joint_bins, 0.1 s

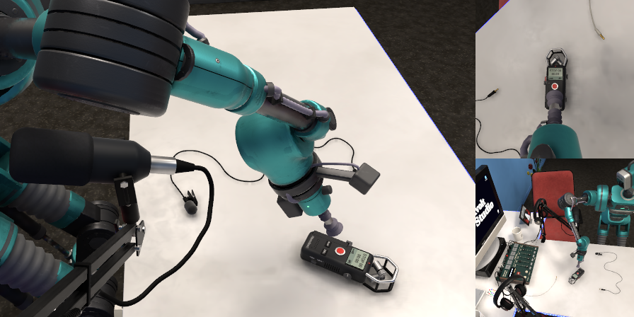R joints -31 134 27 102 -115 36 92, 498 -295 84, 51 -12 -85, -37 -93 -9, 40. Torso joints 388. Camera 301 -725 621, 11 74 -67, 99 -13 1

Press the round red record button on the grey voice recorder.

119 129 134 122 125 128 128 255 128
